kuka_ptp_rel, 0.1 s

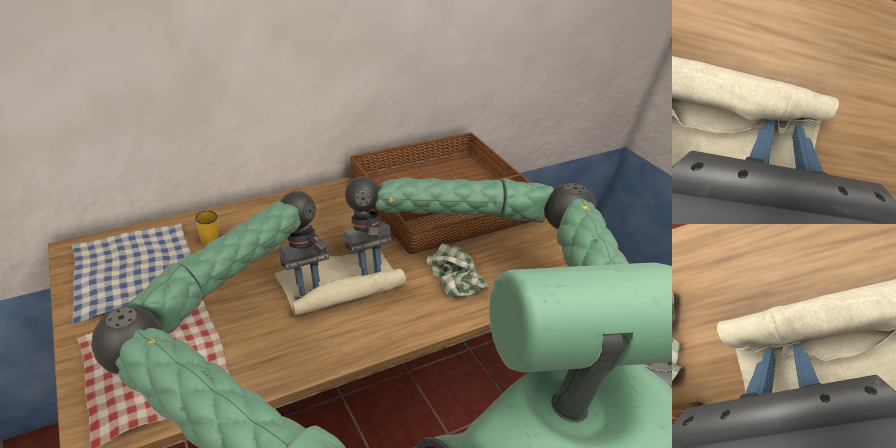R joints 83 41 -87 100 -75 98 -113, 716 -148 26, -39 4 -92, 10 99 0, 26. L joints 86 27 -90 93 106 -99 61, 732 24 26, -39 4 -92, 10 99 0, 26. Torso joints 536. Base. Camera -130 466 1019, 67 -40 -63, -48 -87 4

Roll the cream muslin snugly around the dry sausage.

R: PTP_REL {A1 0.41, A2 -0.01, A3 0.30, A4 -0.05, A5 0.13, A6 0.35, A7 0.05}
L: PTP_REL {A1 0.38, A2 -0.03, A3 0.28, A4 -0.13, A5 0.07, A6 -0.31, A7 -0.01}
